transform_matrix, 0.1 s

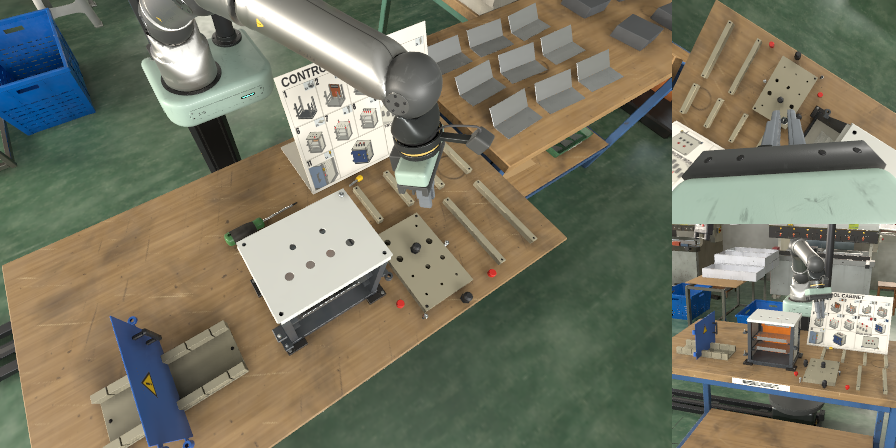R 748 230 258, 28 21 -94, 60 -80 0, 9. Base. Camera 935 -81 750, -40 26 -88, 52 86 2
matrix: 0.750 0.601 0.277 0.748 0.564 -0.799 0.208 0.230 0.346 0.001 -0.938 0.258; gripper: 0.009
base: 0.000 0.000 0.000

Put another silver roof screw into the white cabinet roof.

matrix: 0.676 0.691 0.255 0.766 0.646 -0.723 0.247 0.182 0.355 -0.002 -0.935 0.263; gripper: 0.000
